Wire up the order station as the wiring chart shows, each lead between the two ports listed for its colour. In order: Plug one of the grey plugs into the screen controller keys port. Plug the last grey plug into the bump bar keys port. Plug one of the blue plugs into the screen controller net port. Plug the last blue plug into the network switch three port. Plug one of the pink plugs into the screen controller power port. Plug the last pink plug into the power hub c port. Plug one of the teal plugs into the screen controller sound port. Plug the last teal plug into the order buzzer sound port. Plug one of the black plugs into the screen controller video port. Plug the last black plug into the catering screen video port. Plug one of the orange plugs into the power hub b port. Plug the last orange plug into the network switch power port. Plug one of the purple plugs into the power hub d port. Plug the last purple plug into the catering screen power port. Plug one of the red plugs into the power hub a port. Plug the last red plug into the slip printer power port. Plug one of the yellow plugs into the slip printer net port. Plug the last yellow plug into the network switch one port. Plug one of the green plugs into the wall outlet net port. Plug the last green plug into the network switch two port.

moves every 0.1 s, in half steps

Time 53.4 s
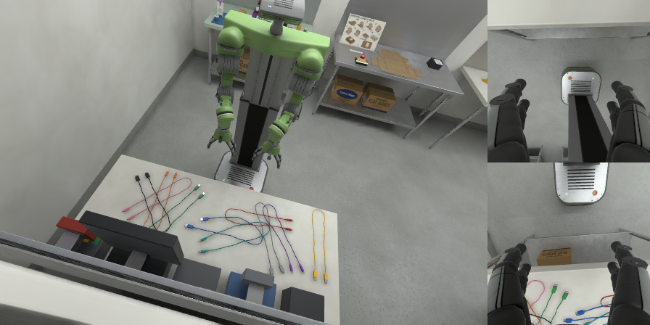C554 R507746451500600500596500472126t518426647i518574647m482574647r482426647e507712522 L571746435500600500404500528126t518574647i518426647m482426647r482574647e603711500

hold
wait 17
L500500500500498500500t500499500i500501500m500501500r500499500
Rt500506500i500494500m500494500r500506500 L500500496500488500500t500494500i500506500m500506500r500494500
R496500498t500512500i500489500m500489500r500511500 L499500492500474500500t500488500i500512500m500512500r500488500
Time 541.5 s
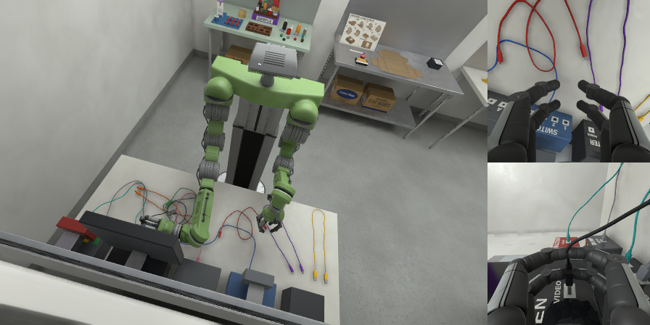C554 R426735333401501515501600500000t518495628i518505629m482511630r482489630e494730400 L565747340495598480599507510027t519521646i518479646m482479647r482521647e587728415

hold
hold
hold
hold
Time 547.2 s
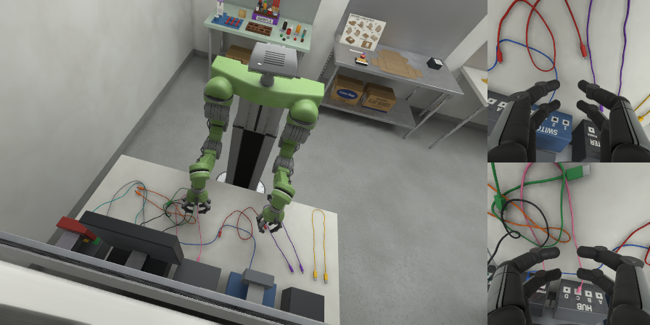C554 R481755360494597476600507502022t518481631i518519631m482519631r482481630e495736439 L565747340495598480599507510027t519521646i518479646m482479647r482521647e587728414

hold
hold
R500498502
R500488502e498492498 L500490502e500492498
R500474502e498476498 L500474502e500474498
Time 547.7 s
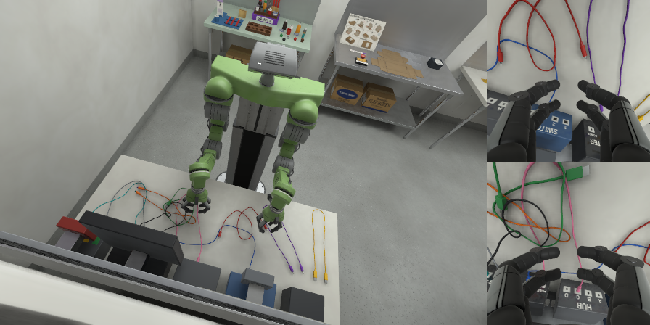C554 R481754360494597477600507502022t518481631i518519631m482519631r482481630e495735439 L565746340495598480599507510027t519521646i518479646m482479647r482521647e587728414

R500458502e500460498 L500456502e500458498
R502448502e500450498 L502446502e500452498
R502444502e500448498 L502444502e500452498
R502450502e500452498 L502450502e500456498
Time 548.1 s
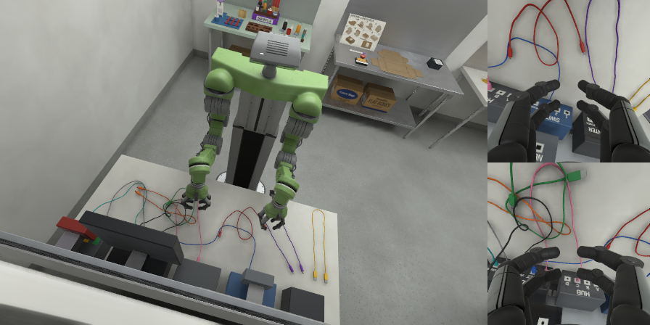C554 R481743360494597477600507502022t518481631i518519631m482519631r482481630e495725439 L565735340495598479599507510027t519521646i518479646m482479647r482521647e587718414

R500454502e500456500 L500454502e500456498
R500462502e500462502 L500462502e500460498
R500476502e500474502 L500476502e500474498
hold
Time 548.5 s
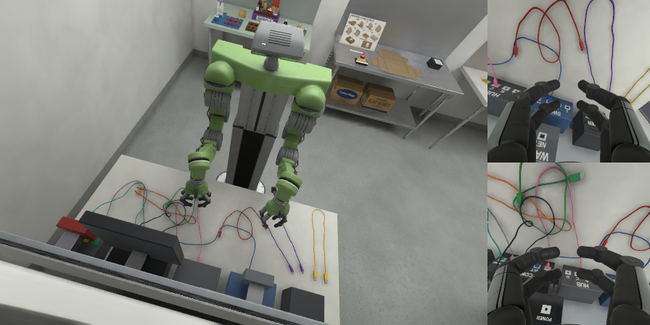C554 R481737360494597477600507502022t518481631i518519631m482519631r482481630e495717439 L565729340495598480599507510027t519521646i518479646m482479647r482521647e587710414

hold
hold
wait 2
Lt500503501i500498501m500497501r500502501
Lt500515505i500485504m500485504r500515504
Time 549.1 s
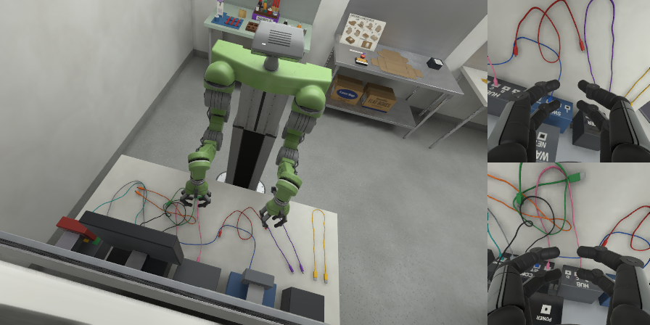C554 R481737360494597477600507502022t518481631i518519631m482519631r482481630e495717439 L565729340495598480599507510027t519522647i518478647m482479647r482522647e587710414

Lt500530504i500466504m500466504r500534504
Lt500543500i500455500m500455500r500545500
Lt500538496i500461496m500461496r500539496
Lt500524495
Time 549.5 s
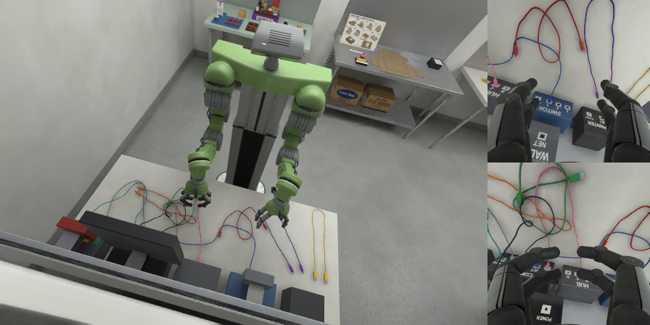C554 R481737360494597477600507502022t518481631i518519631m482519631r482481630e495717439 L565729340495598480599507510113t519564649i518436650m482436650r482564650e587710414

Li500490497
hold
hold
hold
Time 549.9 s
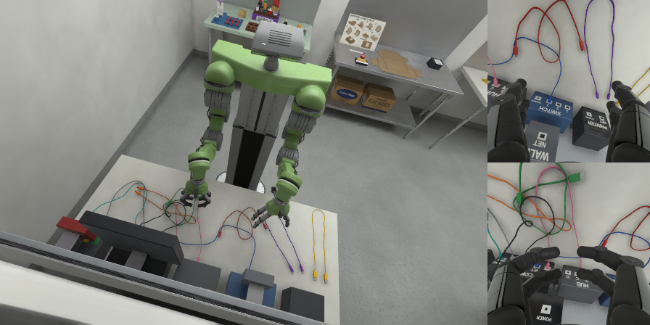C554 R481737360494597477600507502022t518481631i518519631m482519631r482481630e495717439 L565729340495598480599507510126t519574646i518426647m482426647r482574647e587710414

hold
B500496500
B500486500
B499472500
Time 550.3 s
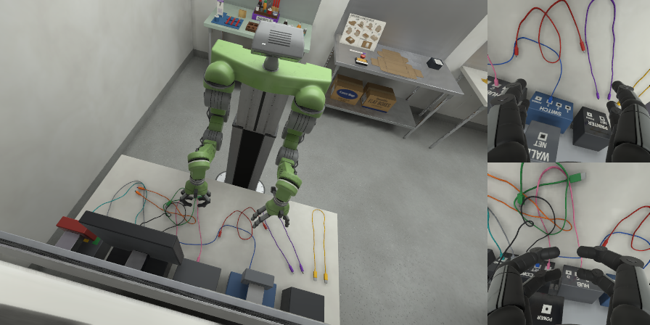C554 R480736360493597477600507502022t518481631i518519631m482519631r482481630e493717439 L564729340494598480599508510126t519574646i518426647m482426647r482574647e584710415

R491500505498500498500 B499459500
L487494509 B499450500
B499446501
B499446501
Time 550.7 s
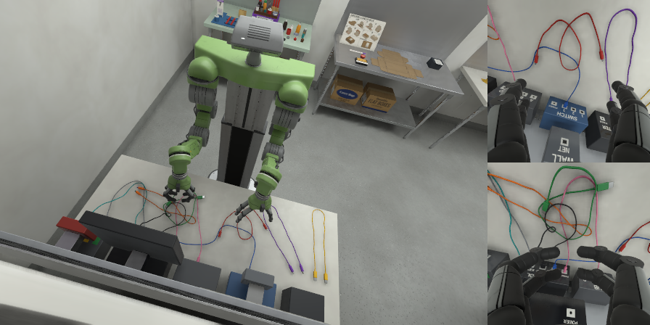C554 R460737366494597476600506502022t518481631i518519631m482519631r482481630e474718445 L543728346495598480599507510126t519574646i518426647m482426647r482574647e566709420

B499452501
B499462500
B500476500
B500490500
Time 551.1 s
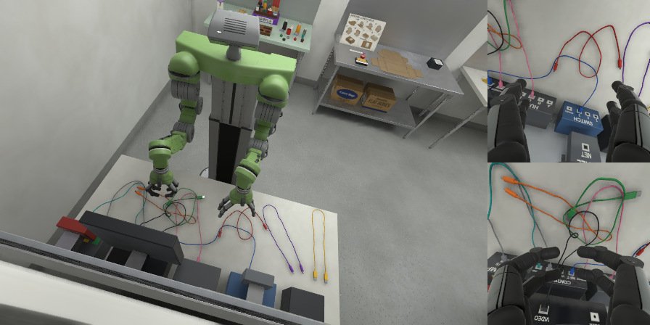C554 R443737370495597476600506502022t518481631i518519631m482519631r482481630e457718449 L527728350496598480599507510126t519574646i518426647m482426647r482574647e550710424

hold
hold
hold
hold
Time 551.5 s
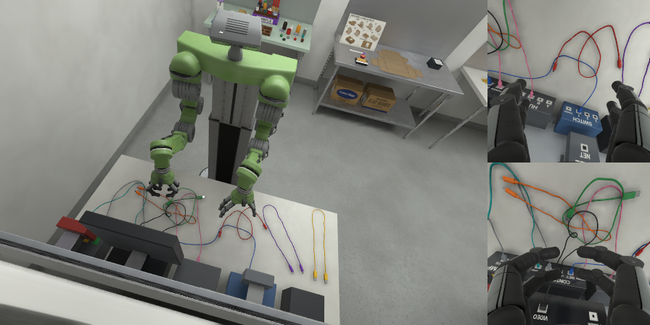C554 R445736370494597476600507502022t518481631i518519631m482519631r482481630e457718449 L529729350495598480599507510126t519574646i518426647m482426647r482574647e549709425

hold
hold
hold
hold
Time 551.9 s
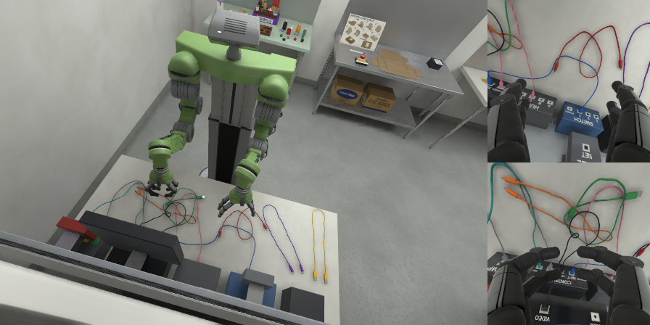C554 R444737370494597476600506502022t518481631i518519631m482519631r482481630e457718449 L527729350495598480599507510126t519574646i518426647m482426647r482574647e549709425

hold
hold
R491504505500512500500 L500502500t500493501i500505500m500505500r500495500
R483510510502528498500 L502506498t500487501i500511500m500511500r500489500
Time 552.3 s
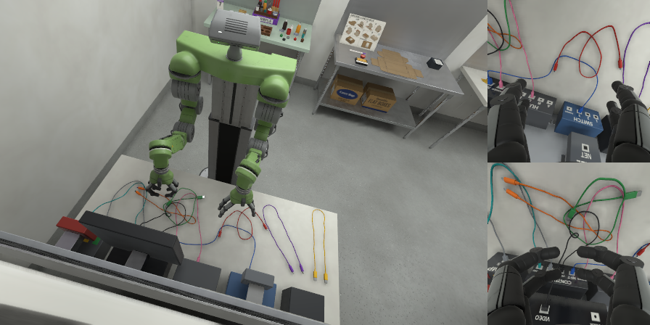C554 R443737370493597476600507499022t518481631i518519631m482519631r482481630e457718449 L528729350495598480599507510126t519573646i518427647m482427647r482573647e549710424

R468518519506550497500 L508510497502502500500t500488500i500511499m500511499r500489499
R457524523508570497500 L512514497504504498500t500491499i500510499m500510499r500490499
R449530526507582495500e492500501 L517520494504506498500t500494499i500511499m500511499r500490499
R445532528507586493500e490496501 L519524490504506496500t500495500i500512500m500512500r500489500
